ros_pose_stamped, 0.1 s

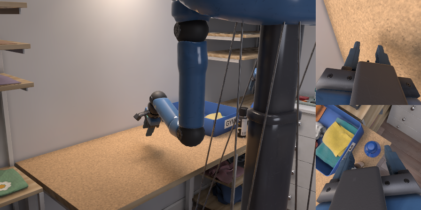R 407 -420 265, 51 -26 -82, -46 -89 0, 71. L 490 193 84, 56 -2 -83, -83 4 -56, 39. Base. Camera -892 813 615, 87 -42 -26, -44 -90 1
right_pose: {position: {x: 0.4073, y: -0.4196, z: 0.2652}, orientation: {x: 0.927, y: -0.226, z: 0.291, w: 0.071}}
right_gripper: {position: 0.0712}
left_pose: {position: {x: 0.4902, y: 0.1926, z: 0.0845}, orientation: {x: -0.663, y: 0.690, z: -0.208, w: 0.205}}
left_gripper: {position: 0.0385}
base: {forward: 0.0000, left: 0.0000, turn_left: 0.000}

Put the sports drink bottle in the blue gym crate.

right_pose: {position: {x: 0.4074, y: -0.4206, z: 0.2609}, orientation: {x: 0.927, y: -0.226, z: 0.290, w: 0.071}}
base: {forward: 0.0000, left: 0.0002, turn_left: 0.000}
